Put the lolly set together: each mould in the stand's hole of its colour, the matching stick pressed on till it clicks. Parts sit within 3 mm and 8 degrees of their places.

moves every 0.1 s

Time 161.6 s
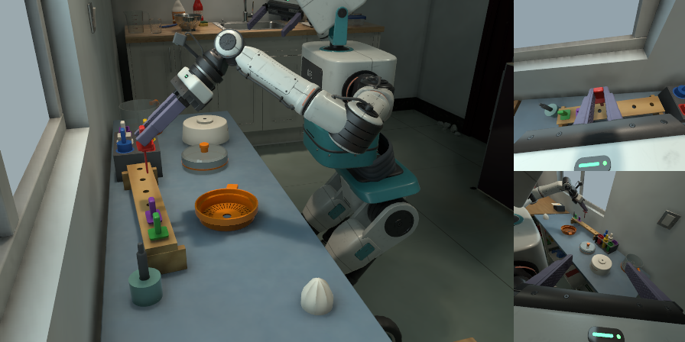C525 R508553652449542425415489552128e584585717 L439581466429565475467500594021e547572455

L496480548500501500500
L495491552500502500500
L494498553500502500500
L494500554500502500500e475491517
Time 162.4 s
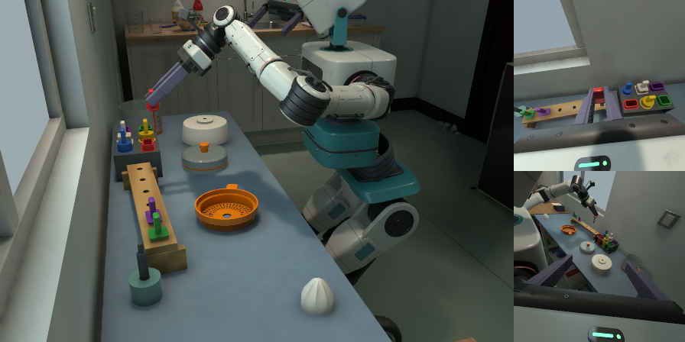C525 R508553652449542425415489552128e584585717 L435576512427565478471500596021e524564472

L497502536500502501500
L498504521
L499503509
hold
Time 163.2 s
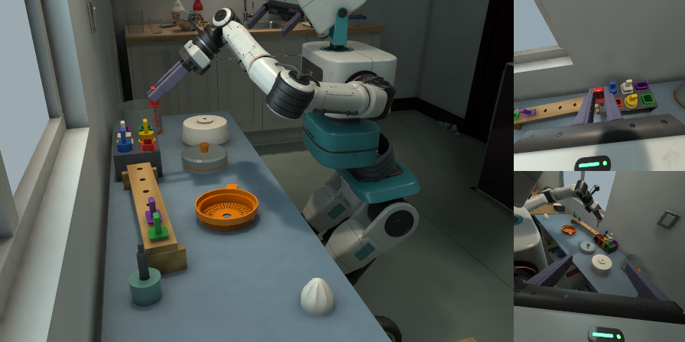C525 R508553652449542425415489552128e584585717 L432579525427565480473500596021e518563479

L482521519
L481521520
L483521518
L487521514500501500500
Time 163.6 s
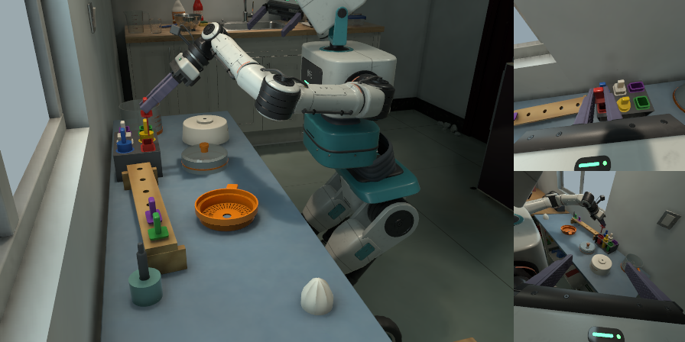C525 R508553652449542425415489552128e584585717 L424588533427565479473500596021e512566486

L493525508
L498530502
L500531499
L500528499
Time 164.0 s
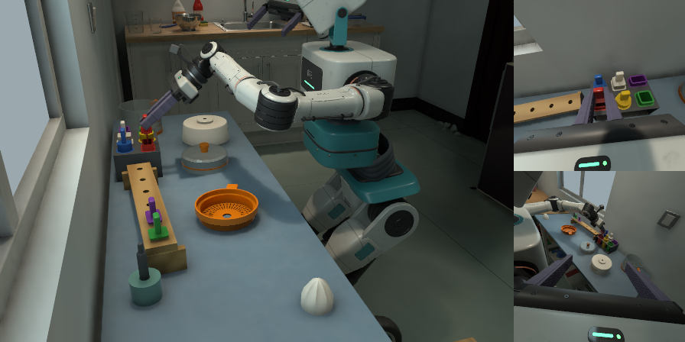C525 R508553652449542425415489552128e584585717 L423601534426564480474500596021e511573486

L500521500
L500518500
L500515500
L500513500
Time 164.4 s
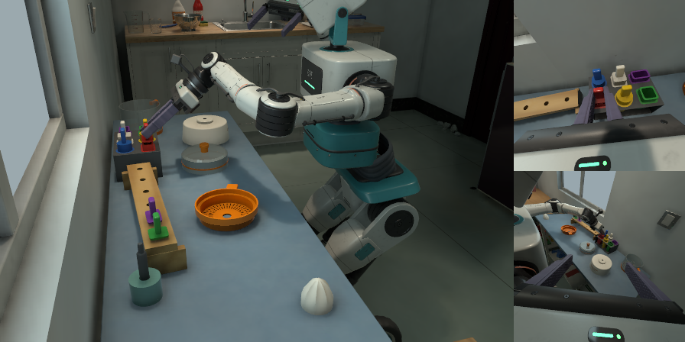C525 R508553652449542425415489552128e584585717 L423606535426564480474500596021e511576485

L500513500
L501512500
L501512500
hold
hold
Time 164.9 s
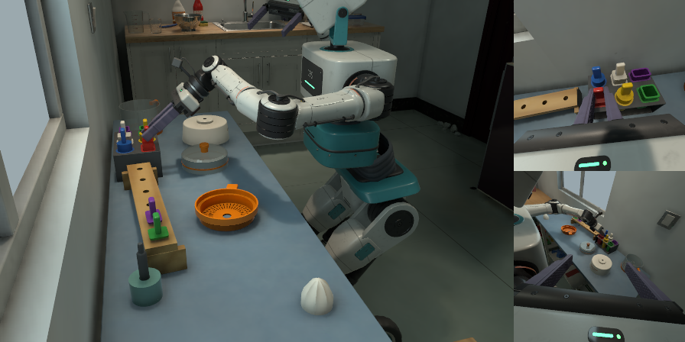C525 R508553652449542425415489552128e584585717 L423608535425563480474500596021e511578485

L500505499
L500502499500500498513
L500501500
hold
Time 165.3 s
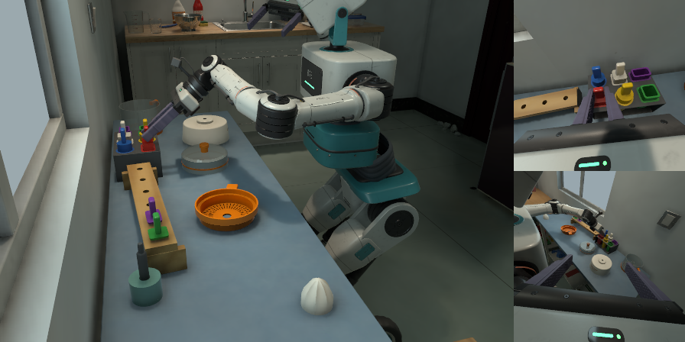C525 R508553652449542425415489552128e584585717 L423608535426565480474500596034e511577485

hold
hold
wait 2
L500486500
L500472499500500500503
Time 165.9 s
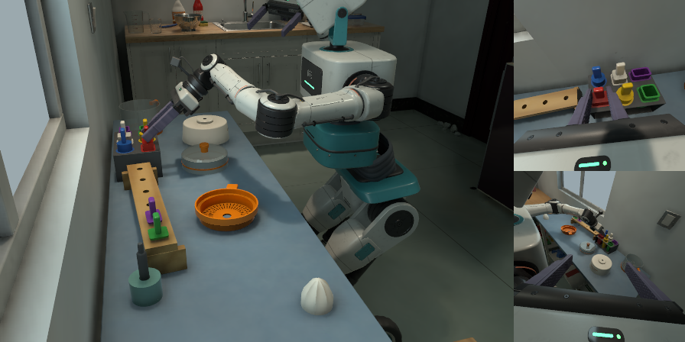C525 R508553652449542425415489552128e584585717 L423606534426565480474500596034e511576485

L501463499
L502463497500500500504
L504472486
L508485473500499500500e513492483
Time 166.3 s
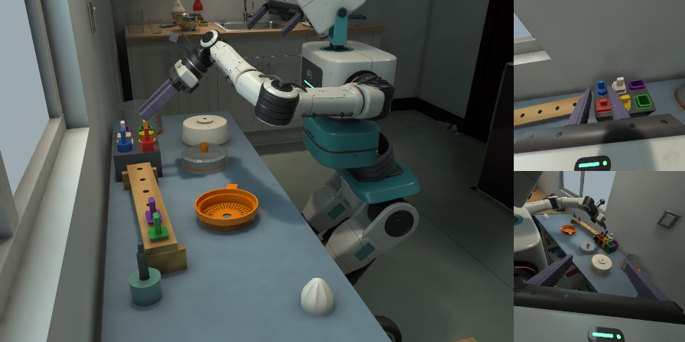C525 R508553652449542425415489552128e584585717 L424591532426565480474500596038e512569485

L512494462e521496473
L514498455500499500504e527503467
L516500451
L517501450
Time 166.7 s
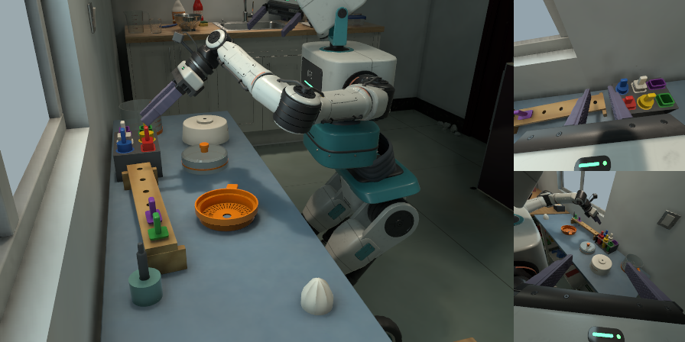C525 R508553652449542425415489552128e584585717 L430589513427565479472500596042e523570471

L517501450500499499500
L516500450500498499504
L515500451
L515500450500499500500
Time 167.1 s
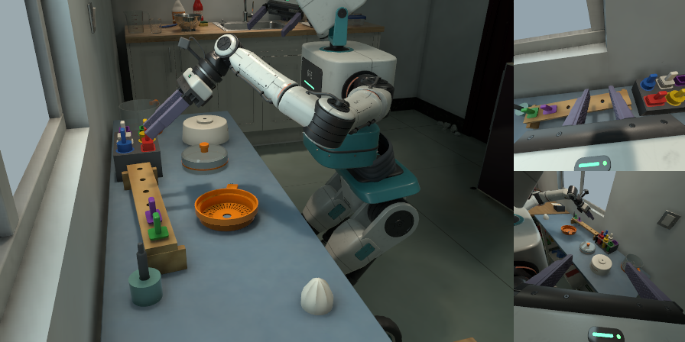C525 R508553652449542425415489552128e584585717 L437589491427565478471500596046e539573460

L515501450
L515500450500499500500
L514500450e532501489
L514500450500499500500e531500491
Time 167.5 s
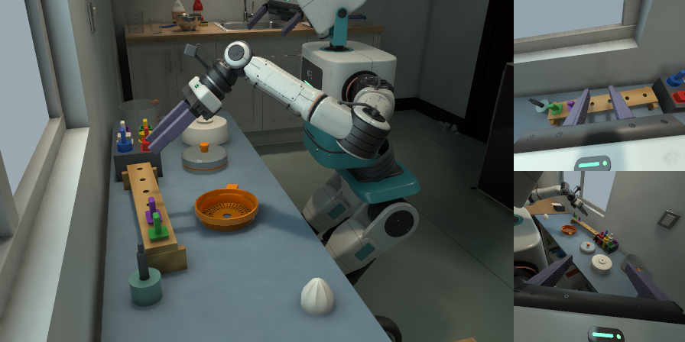C525 R508553652449542425415489552128e584585717 L444590468428565477470500595046e554575453

L514500449500498500500
L514500450
L514500450
L514503451499499500500
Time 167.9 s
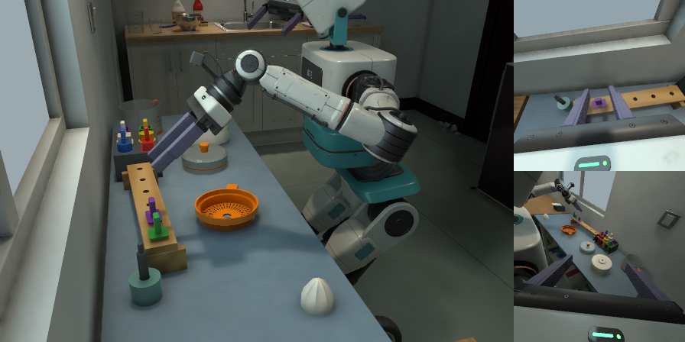C525 R508553652449542425415489552128e584585717 L450590446428565476469500595046e566576450

L512514456
L510525464500499500500
L506528478
L502524492
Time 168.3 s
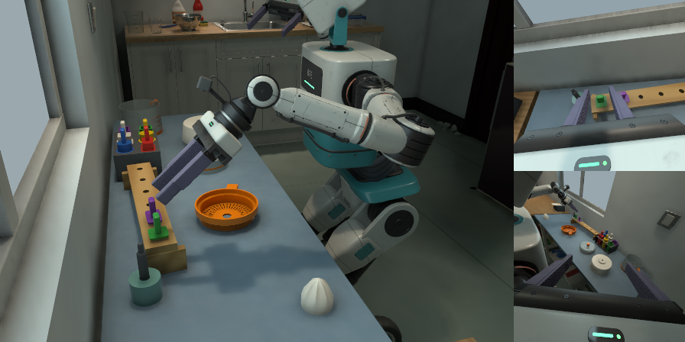C525 R508553652449542425415489552128e584585717 L454599430428565476468500595046e574578450

L500514499
hold
hold
hold
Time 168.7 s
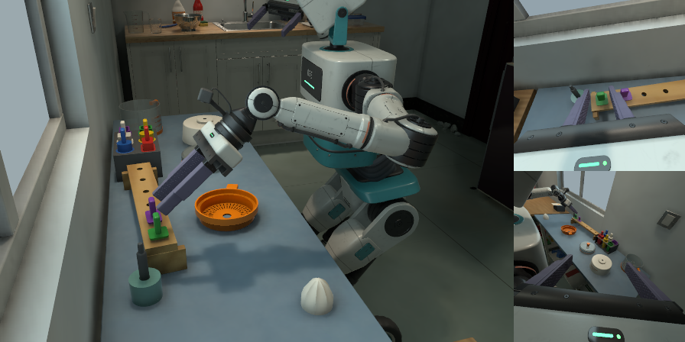C525 R508553652449542425415489552128e584585717 L454602430428565475467500595046e575579450

L498508500
L495516499500499500500
L494521497
L494522497500499500460
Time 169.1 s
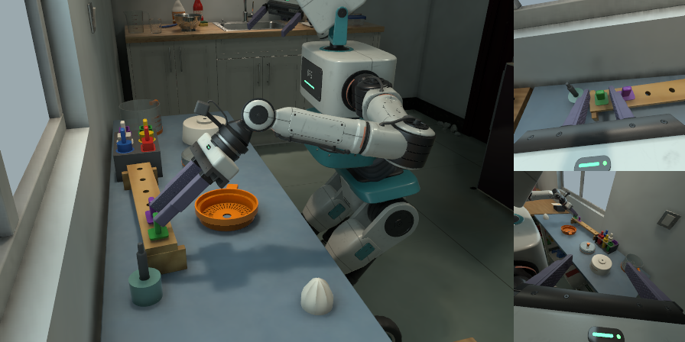C525 R508553652449542425415489552128e584585717 L452609429429565474466500594046e574580450

L495520498500500500460
L495515499500500500460
L497508499
L499502500500500500460
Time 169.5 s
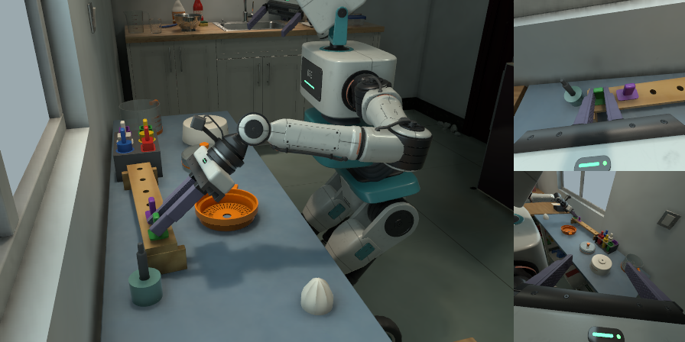C525 R508553652449542425415489552128e584585717 L450615429429565474466500594021e573581450

hold
hold
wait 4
L500487500
L500473500
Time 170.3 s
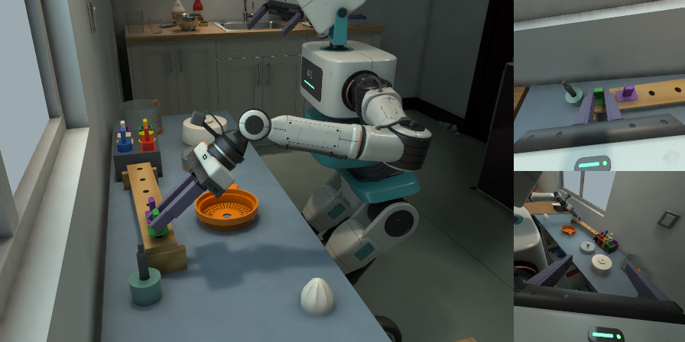C525 R508553652449542425415489552128e584585717 L451611429429565474466500594021e573581450

L500460500
Re501500500 L500452501e489490501
L499449504
L498450509
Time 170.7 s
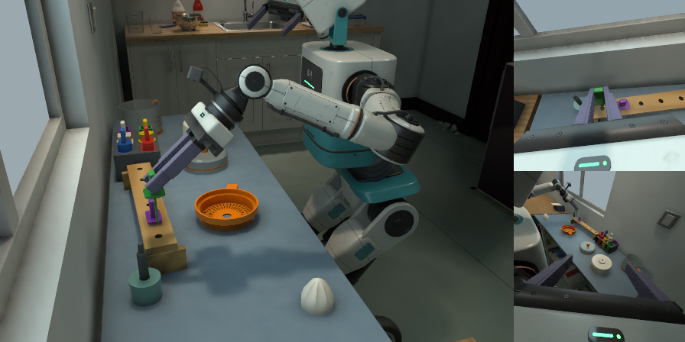C525 R508553652449542425415489552128e584585717 L450590430429565475466500594021e568577450

L494456519
L491464530
L488477541
L486488547500501500500
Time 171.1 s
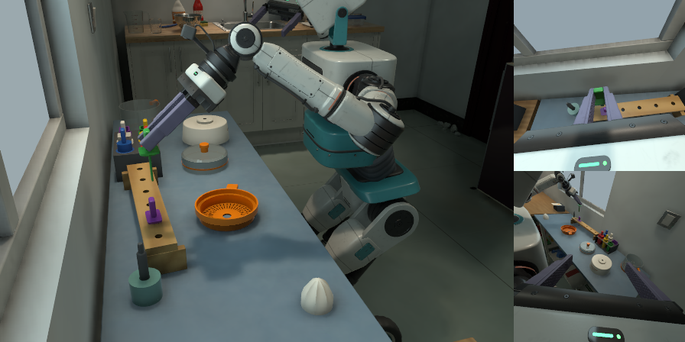C525 R508553652449542425415489552128e584585717 L446576445429565475466500594021e558573452

L485495549e481493506
L486499550500501500500
L486500550500501500500
L486500550
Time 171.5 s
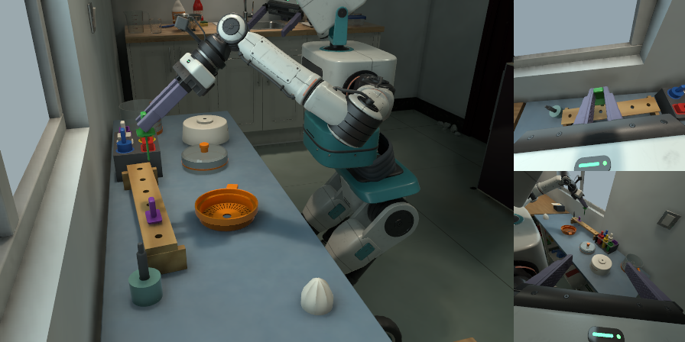C525 R508553652449542425415489552128e584585717 L440575467428565475468500595021e548570455

L487500550500502500500
L488500550
L488501550
L489501551500501500500e474490518
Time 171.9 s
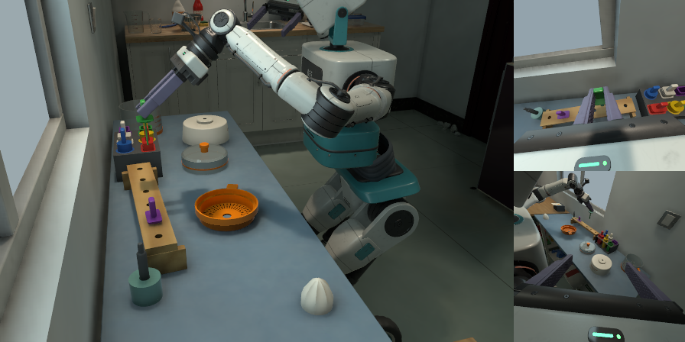C525 R508553652449542425415489552128e584585717 L434576489428565476469500595021e536567462

L490500551
L491499551
L492500551501501500500
L493500551500502501500
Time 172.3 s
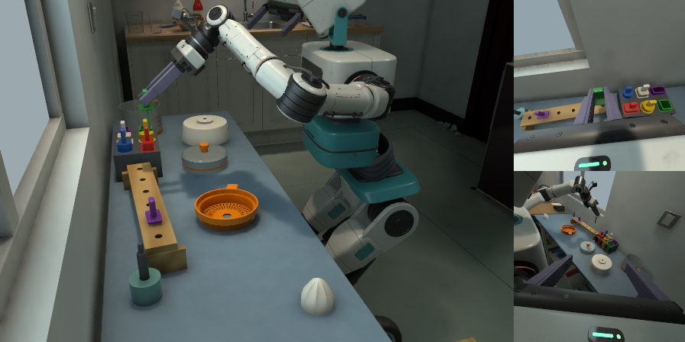C525 R508553652449542425415489552128e584585717 L431575512428565478470500596021e524563472

L493500551500502501500
L493500551
L493500551500501500500
L494500551
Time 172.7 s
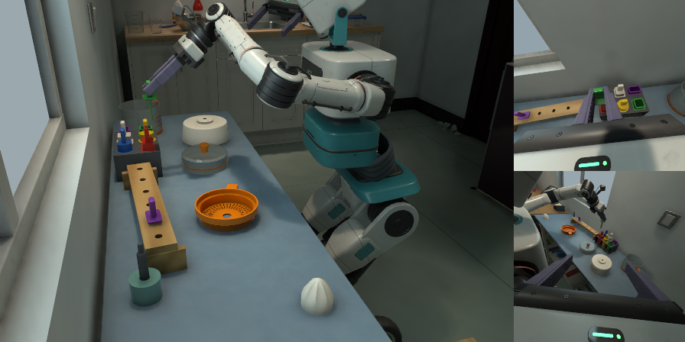C525 R508553652449542425415489552128e584585717 L428576535427565478472500596021e513560487

L494500549500501500500
L494500544
L496502532
L498503519500501501500
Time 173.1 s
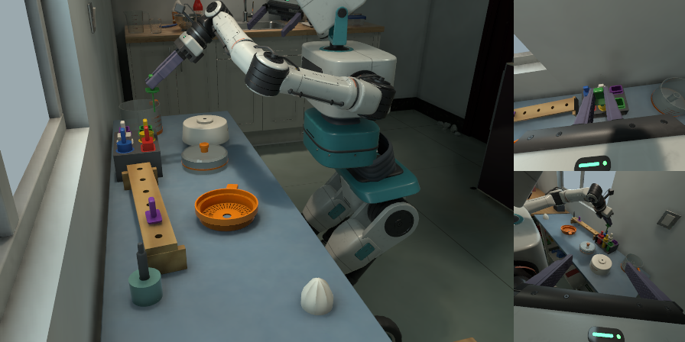C525 R508553652449542425415489552128e584585717 L426576552427565479472501596021e506557502

L499502508
L500501502501501500500
hold
hold
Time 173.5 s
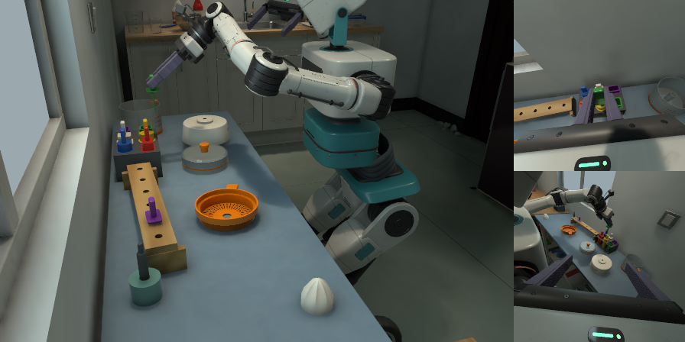C525 R508553652449542425415489552128e584585717 L425577553426565480473500596021e506558503

L493508507
L486516514
L482521519
L481522519
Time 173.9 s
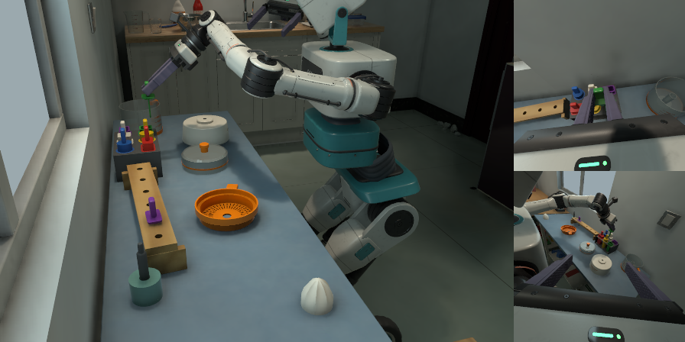C525 R508553652449542425415489552128e584585717 L419584559427565480473500596021e503560508

L483521517
L487521514
L493525508
L498530503
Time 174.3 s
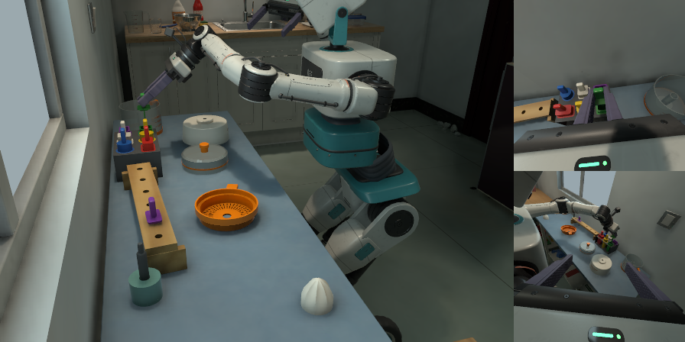C525 R508553652449542425415489552128e584585717 L415594564427565480473500596021e501565514

L500530499
L500528499
L501522501
L500517500
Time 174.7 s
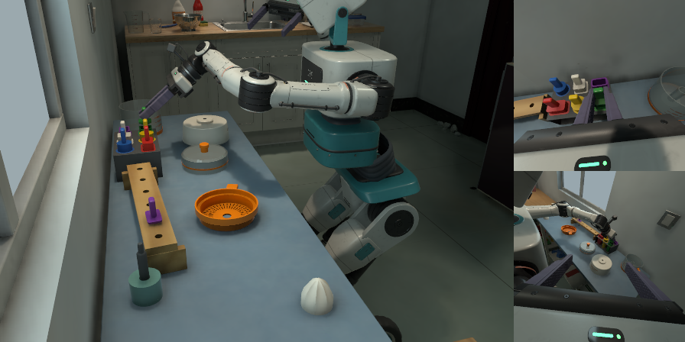C525 R508553652449542425415489552128e584585717 L414604564426564480473499596021e500571512

L500514500500500498500
L501513500
L501513500
L501512500
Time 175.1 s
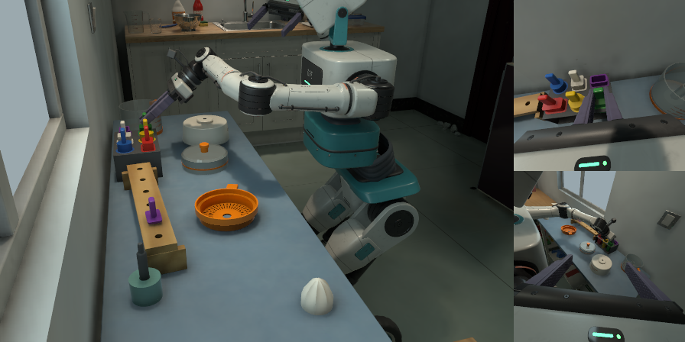C525 R508553652449542425415489552128e584585717 L414608564426564480473500596021e500573512

L501509500
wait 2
L501505500
L501502500500500498513
L501501500
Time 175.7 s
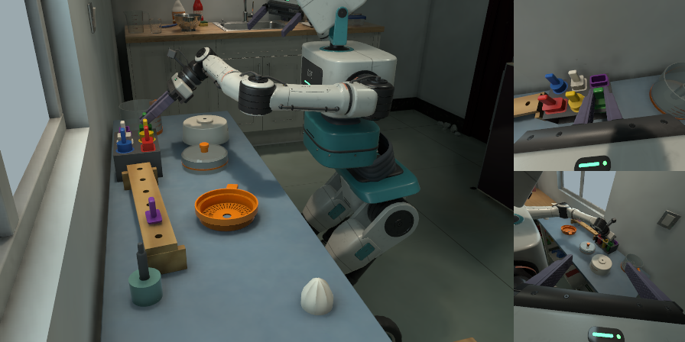C525 R508553652449542425415489552128e584585717 L414608564426564480474500596021e500573512

hold
hold
hold
hold
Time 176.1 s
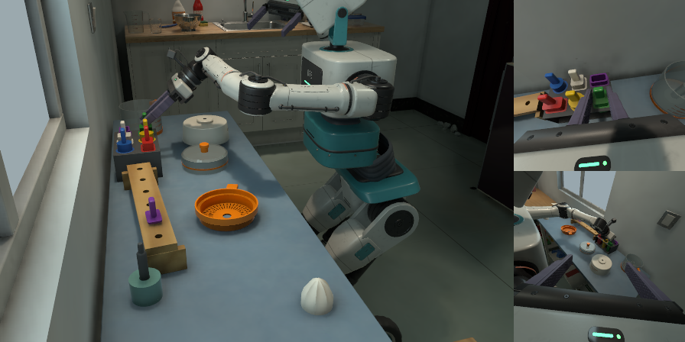C525 R508553652449542425415489552128e584585717 L415608564427565480474500596034e500573512

hold
hold
L500486500
L500472500500500500503
L500463499
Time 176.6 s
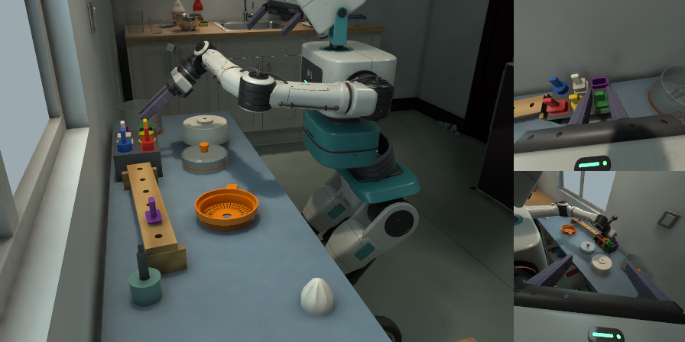C525 R508553652449542425415489552128e584585717 L415602564427565480474500596034e500570513

L501463496500500500504
L505472485
L508485471500499500500
L510494459
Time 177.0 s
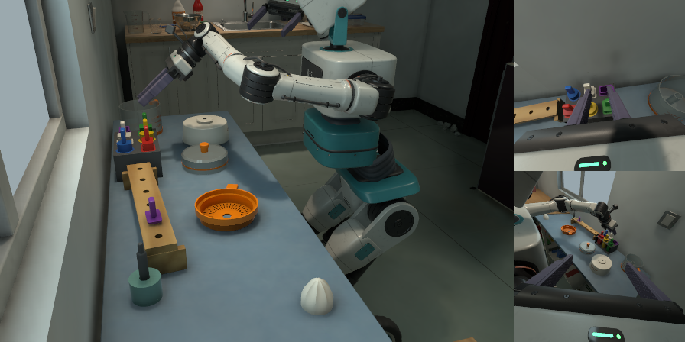C525 R508553652449542425415489552128e584585717 L417590557427565480473500596038e502564508

L513499453500499500504
L515501449e518501456
L515501449500499499500
L514500449
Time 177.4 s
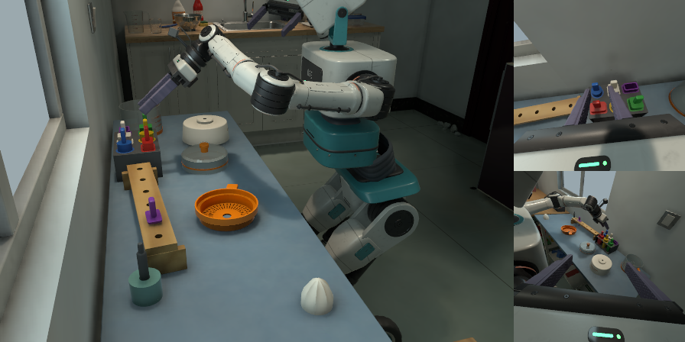C525 R508553652449542425415489552128e584585717 L423589536427565479472500596042e510565488

L514501449500498500504
L515500449
L515500449
L514500449500499499500
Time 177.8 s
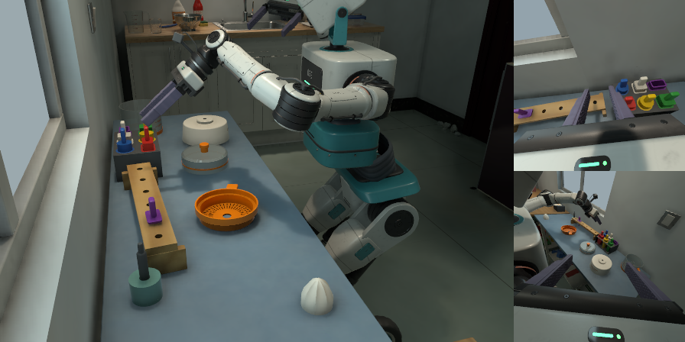C525 R508553652449542425415489552128e584585717 L429589513427564478471500596046e523569472

L514500449
L515500449
L515501449500498500500e535505477
L514501449e534503481
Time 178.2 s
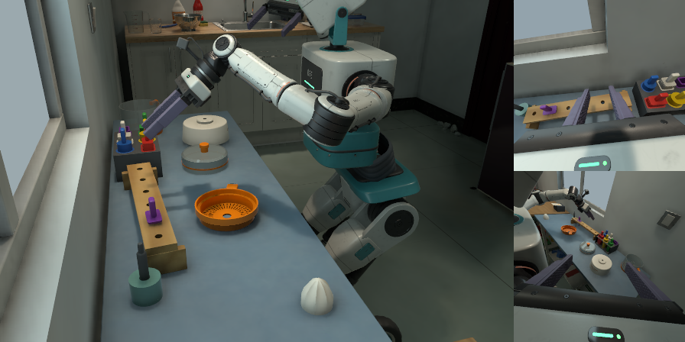C525 R508553652449542425415489552128e584585717 L436590490428565477469500595046e538572460

L514500450e535503483
L515500449500499499500
L515500449
L515501449500499500500
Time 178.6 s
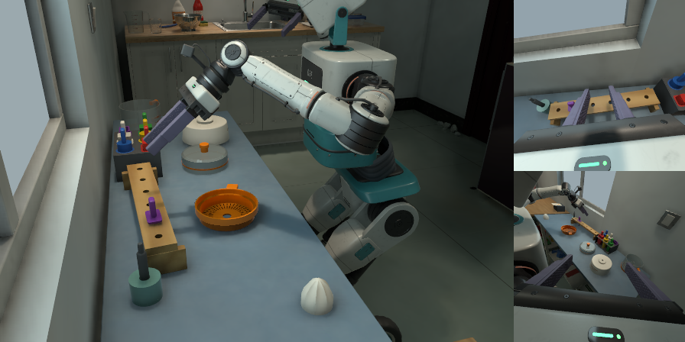C525 R508553652449542425415489552128e584585717 L443590468428566476468500595046e553574453

L514502450
L513513455499499500500
L511525463
L506528478500499500500
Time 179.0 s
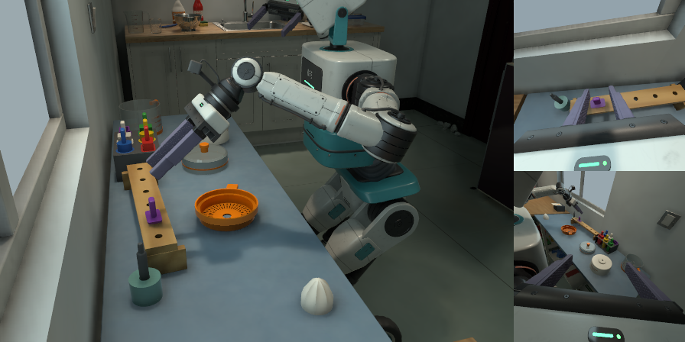C525 R508553652449542425415489552128e584585717 L448595448428565475467500594046e566577450

L502524492
L500514499
hold
hold
